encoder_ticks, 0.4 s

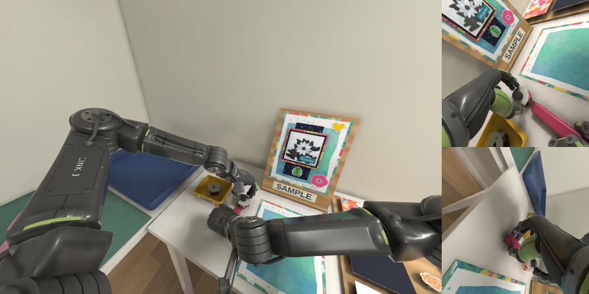R joints 96 1 -106 115 -140 57 -142, 356 160 21, 49 -3 -87, 7 100 0, 20, tips 15 29 124, 24 64 125, 6 64 125, -10 43 56, -22 42 51. L joints 117 48 -127 115 75 -36 39, 481 148 47, 0 0 -100, -81 58 0, 43, tips 15 -18 124, 24 -75 125, 6 -76 125, -10 -40 66, -21 -39 60. Torso joints 302. Base. Camera 102 44 495, 76 40 -51, 47 -88 0
3135,2059,840,3351,460,2694,436,20,15,29,124,24,64,125,6,64,125,-10,43,56,-22,42,51,3375,2592,602,3354,2904,1641,2495,43,15,-18,124,24,-75,125,6,-76,125,-10,-40,66,-21,-39,60,302,0,0,2048

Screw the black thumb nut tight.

3134,2059,839,3352,458,2694,437,6,18,51,116,22,53,122,5,52,120,-10,43,56,-21,41,51,3255,2527,767,3406,2686,1243,3081,42,15,-17,124,24,-75,125,6,-76,125,-10,-40,66,-21,-39,60,303,0,0,2048
